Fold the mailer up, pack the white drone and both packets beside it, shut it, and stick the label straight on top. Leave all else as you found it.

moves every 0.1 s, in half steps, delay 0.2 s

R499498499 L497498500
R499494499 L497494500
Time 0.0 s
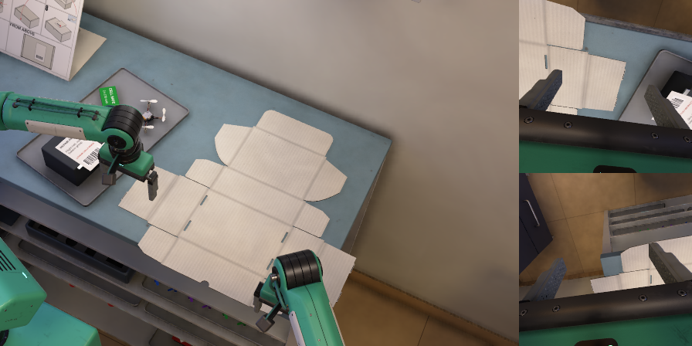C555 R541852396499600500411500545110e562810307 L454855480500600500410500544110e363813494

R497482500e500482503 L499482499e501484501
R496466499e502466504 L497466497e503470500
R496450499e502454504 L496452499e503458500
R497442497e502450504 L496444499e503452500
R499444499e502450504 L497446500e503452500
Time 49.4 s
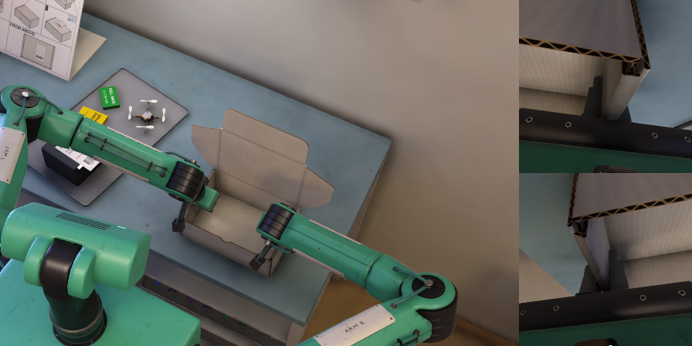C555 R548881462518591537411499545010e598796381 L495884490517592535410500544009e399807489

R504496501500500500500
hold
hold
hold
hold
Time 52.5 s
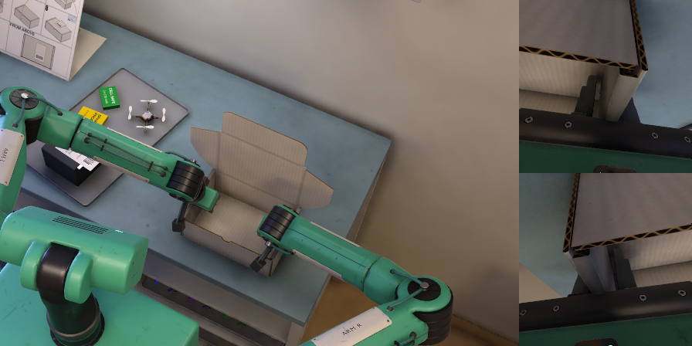C555 R548886461516593533411499545029e597798382 L495885489516593533411500545028e400807489

R491412467495502504500 L476408473492498502500e476450504
R491398461489504507515 L470396473487494506526e480438503
R500402461486510510500 L463404485483488507500
R511414464487518514500 L455424502481480507500
R521428469488528518500 L440448525483472507500
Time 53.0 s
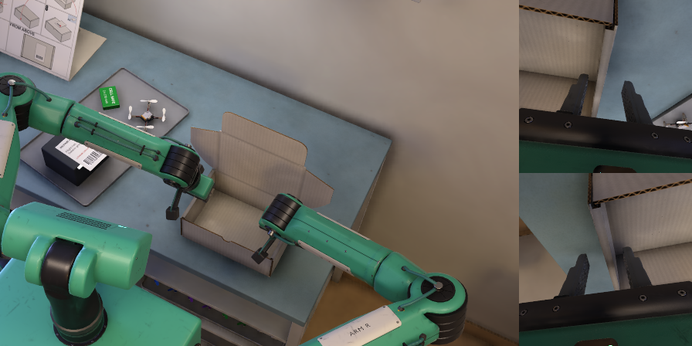C555 R548869456515594530412499547050e600789377 L490867486514595529410500543056e395797490

R528438472491536519500e514474459 L427466543485468506500
R534446472491542519500 L414482559486468504500
R536448474493546521500 L407490569490470503500
R537448475493546521500 L408496579492474502500
R537450475493546521500 L416498587492478502500
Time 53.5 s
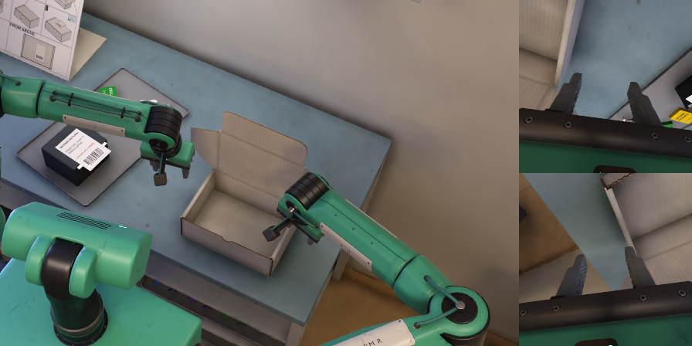C555 R553852449507598519425493566050e604780365 L477855492505598518403500524061e380791489

R535450478493546521500 L427502597492480500500
R535452484493546521500 L437506602492480500500
R532456495493546519500e502496485 L444506606494482500500e493492498
R527464509493546519500e499490496 L447506610496482501500
R522470527493546521500e495490514 L449506611496484501500
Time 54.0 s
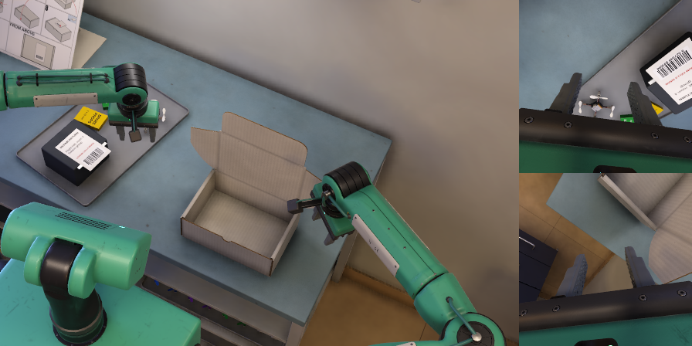C555 R563837443494599512465486593050e607779353 L453854517501600510400500500061e365793484

R517474541493546521500 L449508609496484499500
R516478550493546521500 L449508611496482499500
R514480552493544521500 L449510609496482499500
R515480554495546520500 L452520606496484499500
R515480554495544518500 L457526601496486501500
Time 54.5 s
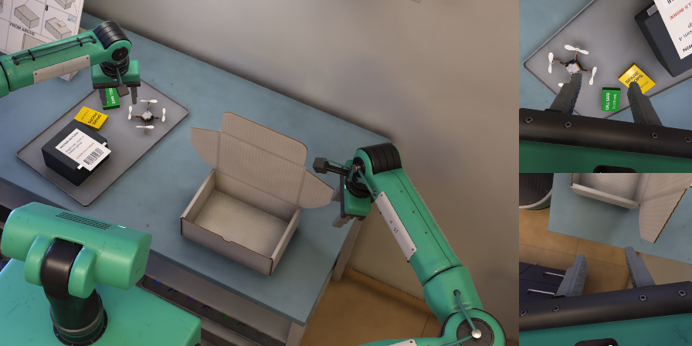C555 R569830450482598511504490599050e606777356 L441856543500600505401500486061e368793485

R512482544496538516500 L469532583498490501500
R507486533497528513500 L479534560500494500500
R504492515498516507500 L489522528
hold
L501498498
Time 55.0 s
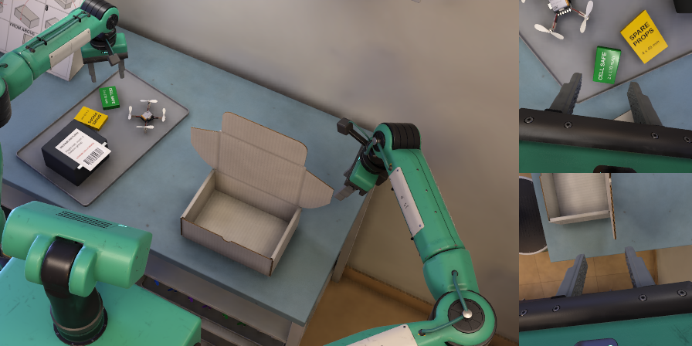C555 R573825464470594515543499590050e604777364 L429864570500600500404500474061e384798489

hold
hold
hold
hold
R499498496 L501496496
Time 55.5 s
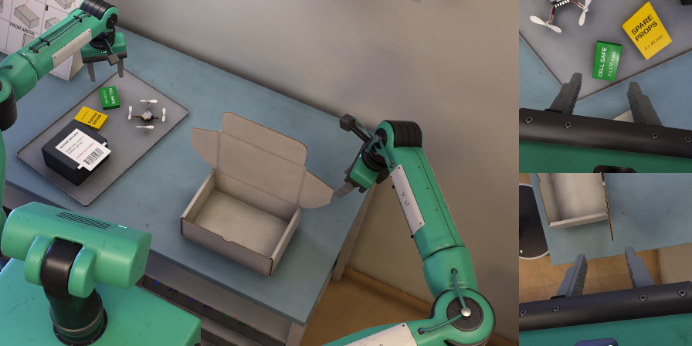C555 R573825465470594515545500589050e604777365 L429865572500600500404500473061e385799489

L503496495
R501498496
hold
hold
hold
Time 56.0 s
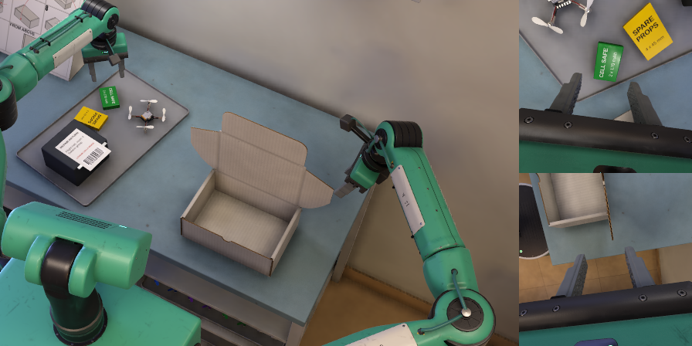C555 R573825464470594515545500589050e604777364 L430864571500600500404500473061e385799489

L497516497e515504502
L495534497500498500500
L495554495
L495568495
L495574495
L497570497500500500500
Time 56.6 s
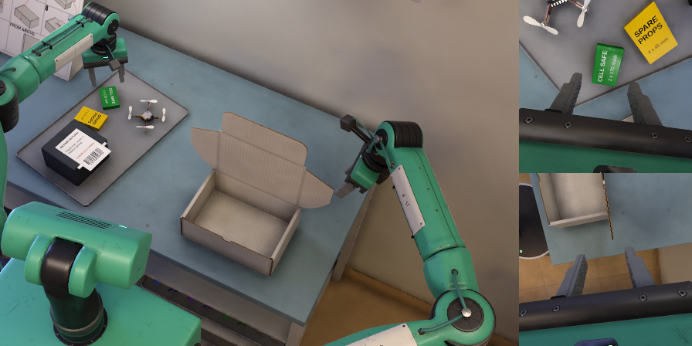C555 R573825464470594515545500589050e604777364 L429869571500600500404500473061e386801489

L499548496
L501524496
L499506496
L499500496
hold
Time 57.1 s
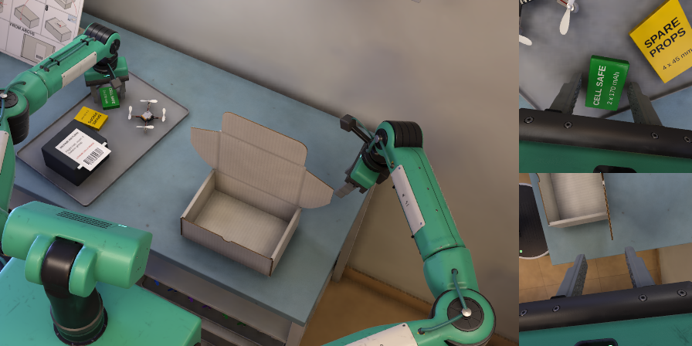C555 R573825464470594515545500589050e604777364 L428886571500600500404500473061e390810489

L499498498500500500496
hold
L499496496500500500496
L499496496500500500496
hold
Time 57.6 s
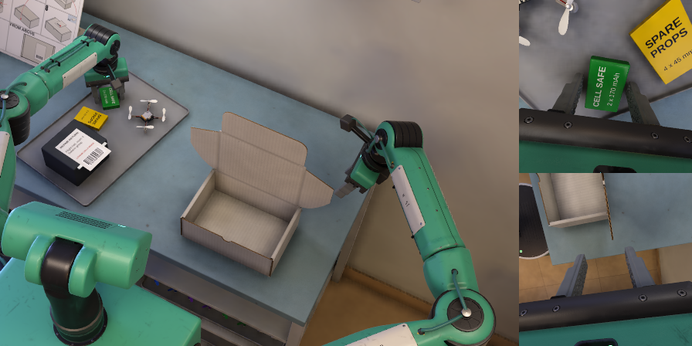C555 R573825464470594515545500589050e604777364 L429887571500600500404500473057e391810489

L501498496500500500496
L499498496
L499498496500500500496
hold
L499496496500500500496
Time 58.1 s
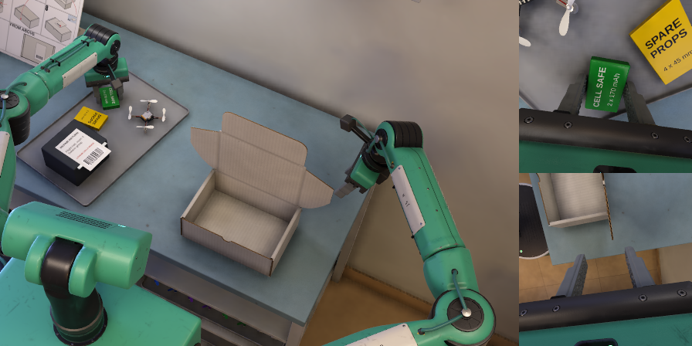C555 R573825464470594515545500589050e604777364 L429887571500600500404500473049e391810489

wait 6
L499496496
hold
hold
hold
L499468496
L498436494e486466502
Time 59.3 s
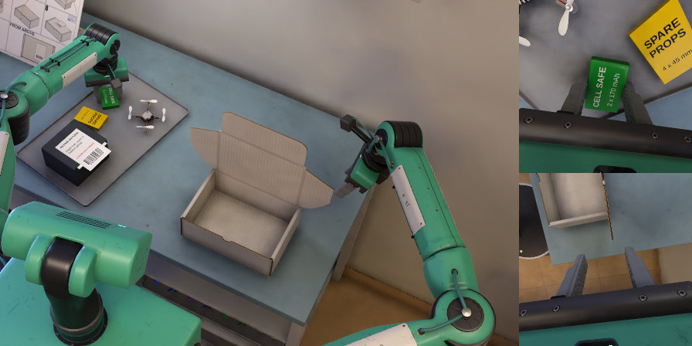C555 R573825464470594515545500589050e604777364 L428886571500600500404500473044e390810489

L500402485502506499500e468448505
L505388472500516500500e461444500
L514394446500528500500e449448497
L525416425498540501500
L534448406498548501500
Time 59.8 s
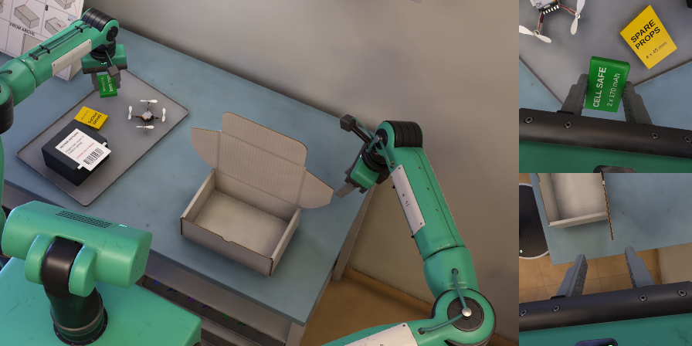C555 R573825464470594515545500589050e604777364 L429869569500600501403500478044e382800489

L542470397498554499500
L545488390498556499500
L549492389498558499500e478494494
L551494389498558501500
L551494389500558500500
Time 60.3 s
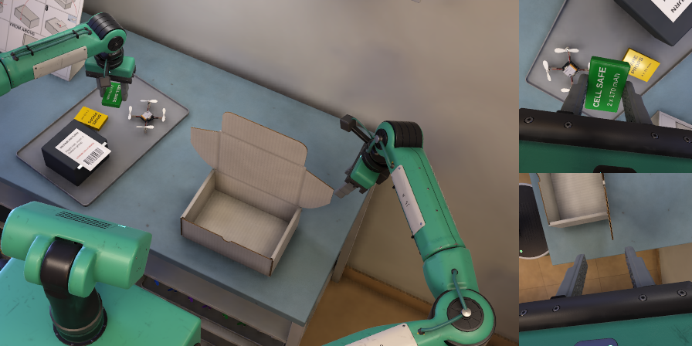C555 R573825464470594515545500589050e604777364 L437856548500600500401500515044e367793485

L549496389500556500500
L549496389498556499500
L552496393498558499500e517498508
L551496397498558501500e529492509
L552498411498556501500
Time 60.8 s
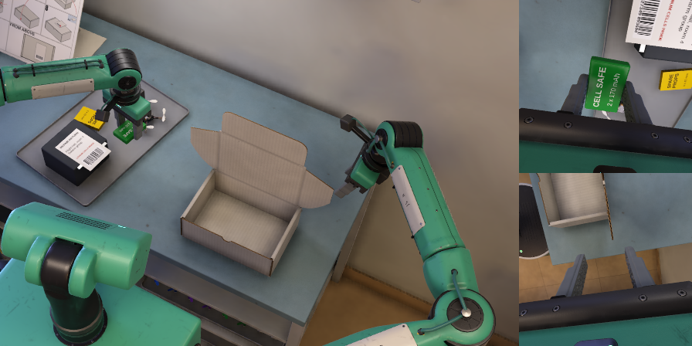C555 R573825464470594515545500589050e604777364 L451855517500600501424499566044e364793484

L552500426498556501500
L555500437500556500500
R498498499 L555502444500558500500
L556502445499556498500
L556502445499556498500e558502513
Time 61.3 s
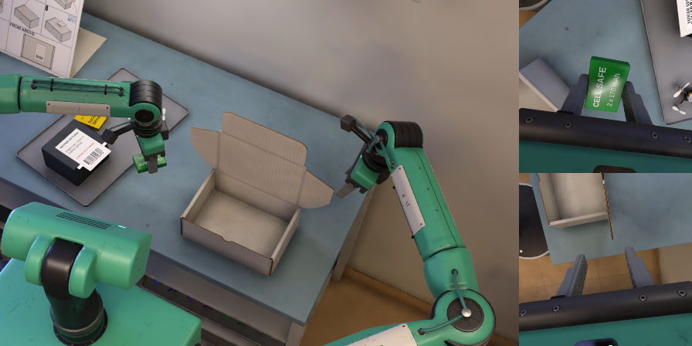C555 R573825464470594515545500589050e604777364 L465855496499600500467500594044e373792487

L558502447499554498500e565498511
L567502449500552500500
L584506450500546500500
L599514452500540500500
L598528457499534498500
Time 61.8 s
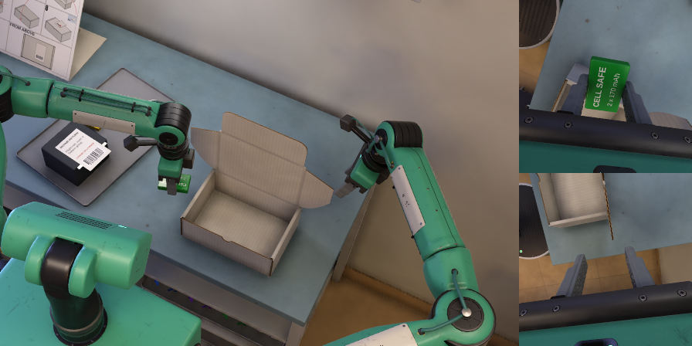C555 R573825464470594515545500589050e604777364 L481856483500600500517500599044e389792490

L584544465499526498500e595522493
Re497496505 L554570477501516498500
L524590489501508498500
L503600495
L498594499
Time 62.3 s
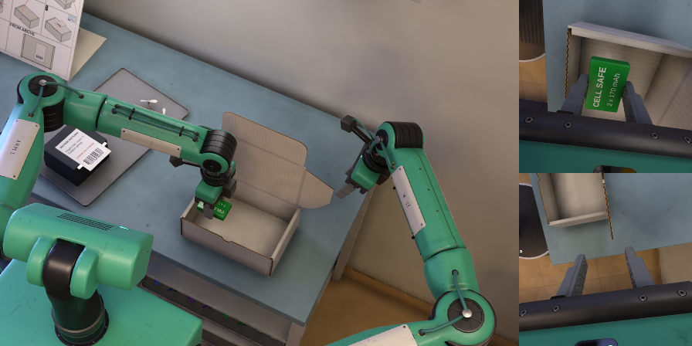C555 R573825464470594515545500589050e604777364 L503866473499600500543500590044e413797489

L498564499
L498532499500500500510
L498510499500500500509
hold
hold
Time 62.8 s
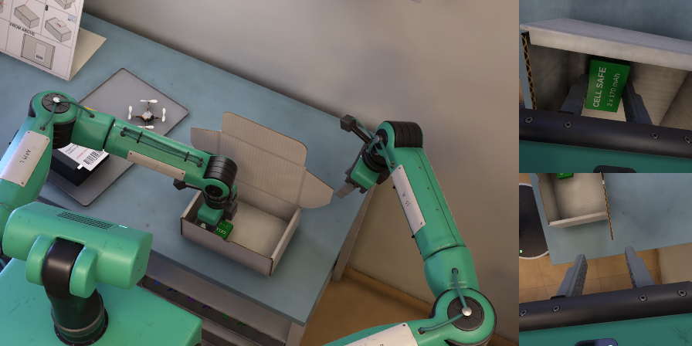C555 R573825464470594515545500589050e604776364 L504886473500600500544500590052e416809488

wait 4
L496500501
hold
L496500501
hold
hold
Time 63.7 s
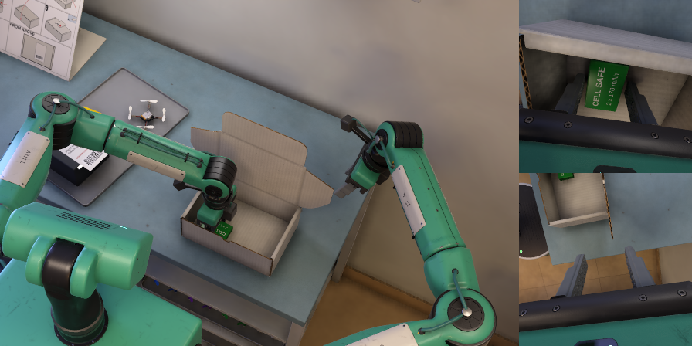C555 R573825464470594515545500589050e604776364 L504887473500600500544500590053e415809488

L498468499
L496436499
L494404502502498499500e494446508
L487392506500494500538
L470398519500482500500
L448420531500472500500
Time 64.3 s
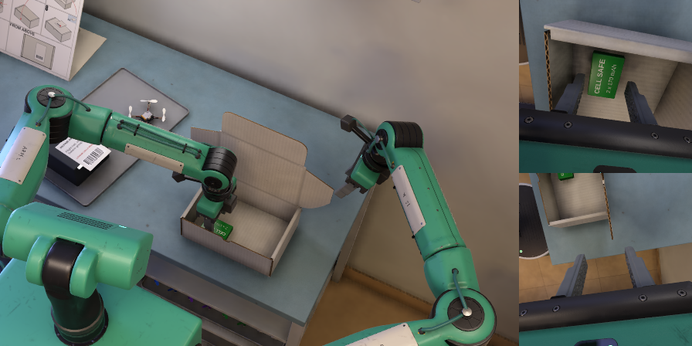C555 R573825464470594515545500589050e604776364 L504878473500600500544500590053e414803489

L425446545500460500500
L409464556498450501500e407482502
L401476564498444501500e402486498
L402482568500444500500e407490492
L403490570501444502500e408498488
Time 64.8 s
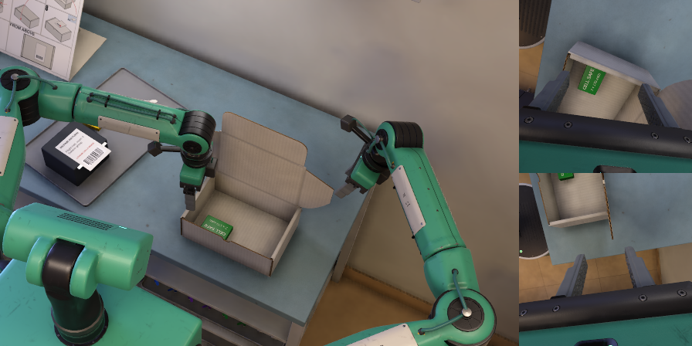C555 R573825464470594515545500589050e604776364 L489857482500600500516500599091e397793490

L404492572501444502500e413500484
L405496578500446500500e422500482
L407498583500448500500e433498481
L410502589501450502500e443500482
L414504594501452502500e454502484
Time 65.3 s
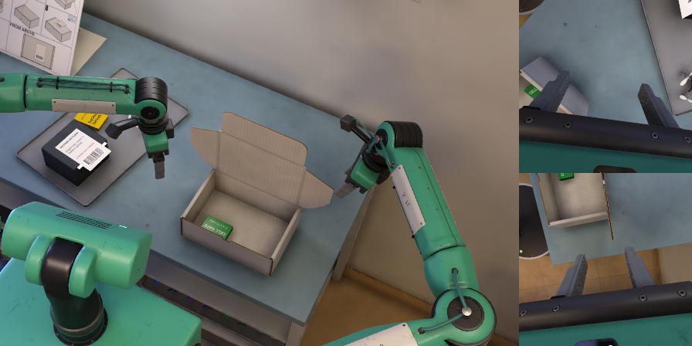C555 R573825464470594515545500589050e604776364 L464854501500600500466500594091e372792487

L417506597500452500500
L417506597502454499500
L417508597502454501500
L417510599502454501500e491502496
L421516598500456500500
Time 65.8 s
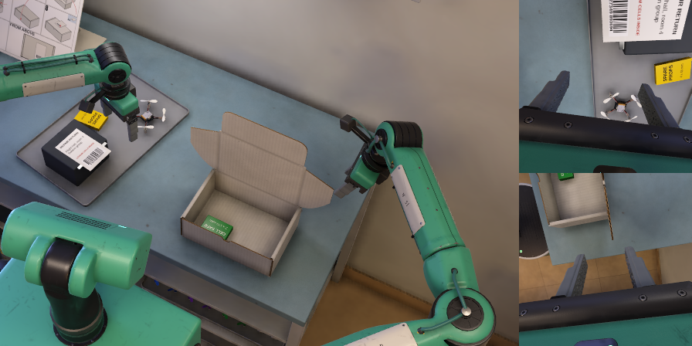C555 R573825464470594515545500589050e604776364 L441855526500600500429501570091e360792482

L428524592502462499500
L443536573502470501500
L460536552502480501500
L482522526
L494506508
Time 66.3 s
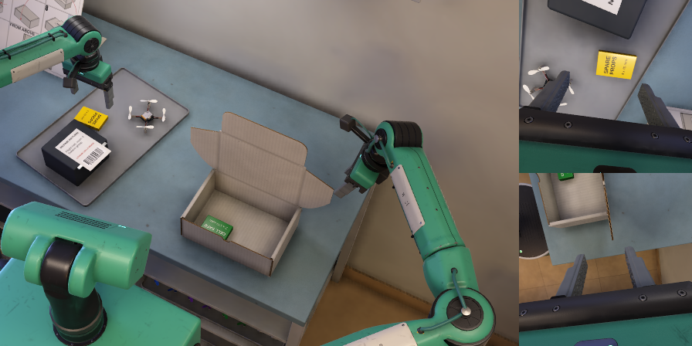C555 R573825464470594515545500589050e604776364 L422861550500600500408500540091e359795482

L501498498500500500500
hold
hold
L499498498
hold
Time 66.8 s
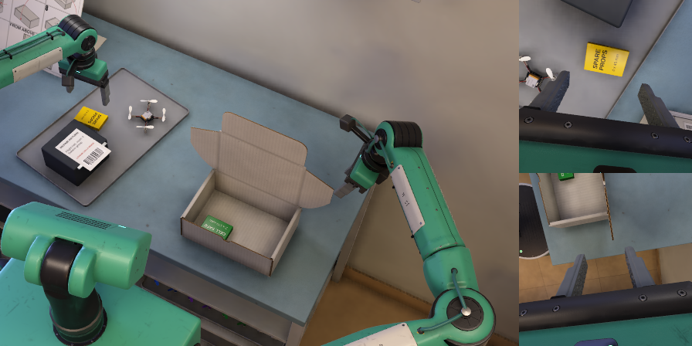C555 R573825464470594515545500589050e604776364 L419864554500600500407500536091e360797483

L501498498
hold
hold
L501496496
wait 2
L499514496
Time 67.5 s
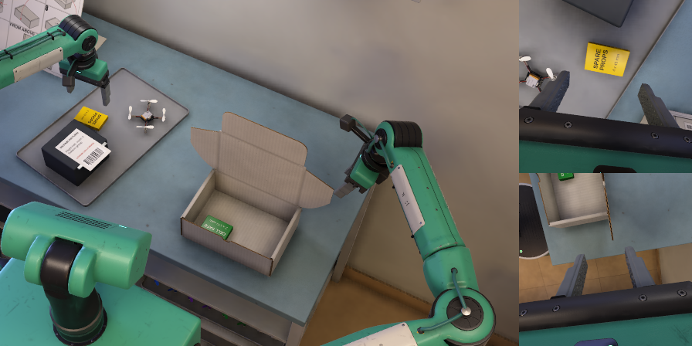C555 R573825464470594515545500589050e604776364 L419865554500600500407500536091e361797483

L498534494500502500500
L496556495e511518503
L496566495502502499500
L498574494
L498570494
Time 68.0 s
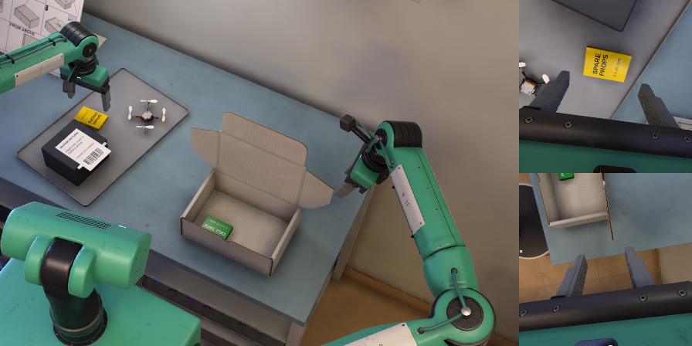C555 R573825464470594515545500589050e604776364 L419871553500600500407500537091e361799483

L499548496500502500500
L499524498
L501506498
hold
hold
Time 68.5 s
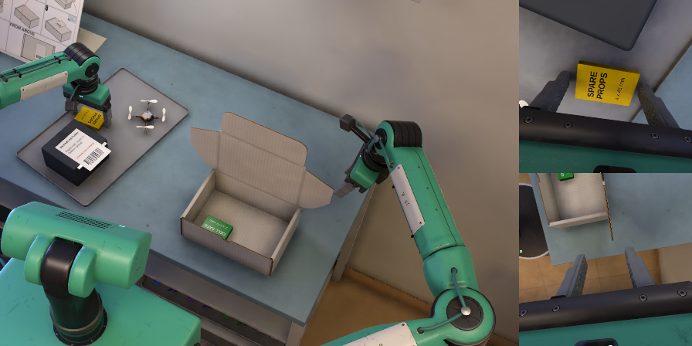C555 R573825465470594515545500589050e604776364 L419886553500600500408500539091e363805483

L499498498500500500496
hold
L499498498500500500496
hold
L499496498500500500496
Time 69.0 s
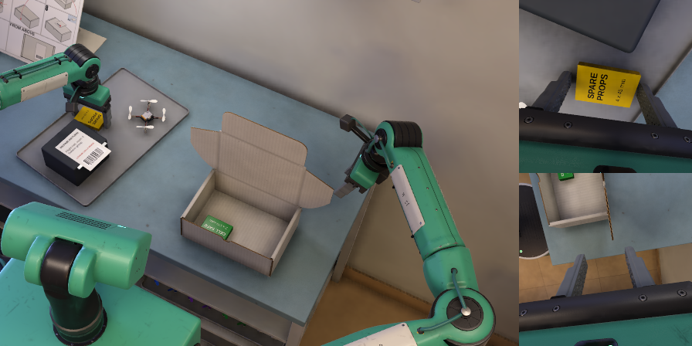C555 R573825464470594515545500589050e604776364 L419886553500600500408500539087e363805483

hold
L499496498500500500496
L499498498
L499498498502500499496
hold
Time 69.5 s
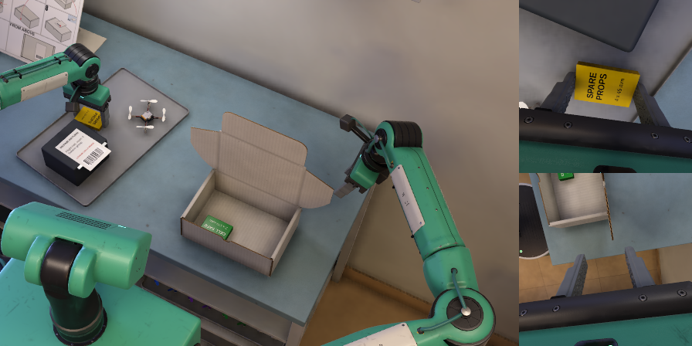C555 R573825464470594515545500589050e604776364 L419886553500600500408500539075e363805483

hold
hold
L499468498500500500496
L501434496
L502398493e490456501
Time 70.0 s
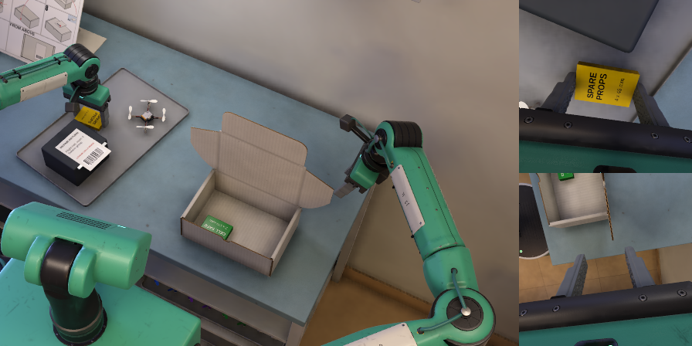C555 R573825464470594515545500589050e604776364 L419886553500600501408500539074e362805483

L508384483e490450501
L524392460
L542420435
L564450414498502501500
L576474400498502501500
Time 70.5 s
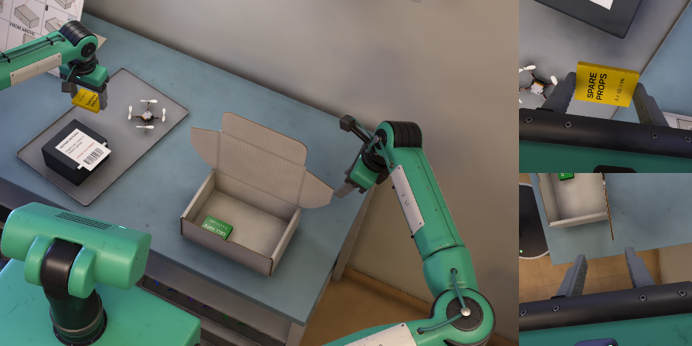C555 R573825464470594515545500589050e604777364 L421863549501600501408500538073e357795481

L583488392e517492510
L585492392500502500500e526492512
L586494391e535496515
L587496391498504499500e546500518
L590496397
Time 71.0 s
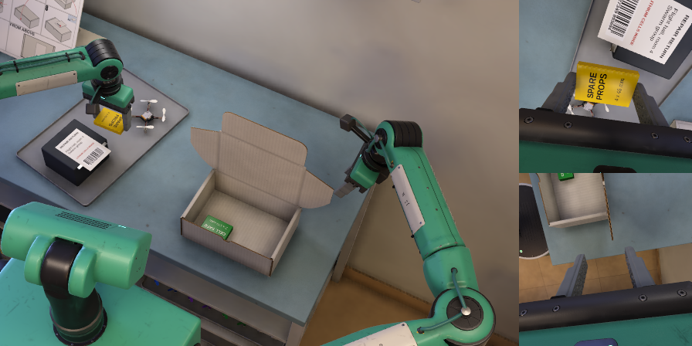C555 R573825464470594515545500589050e604776364 L440856524500600501408499540073e358792482

L594496404
L602500412500502500500
L609502421500504500500e602502526
L614506432e612502521
L619506441e618502515
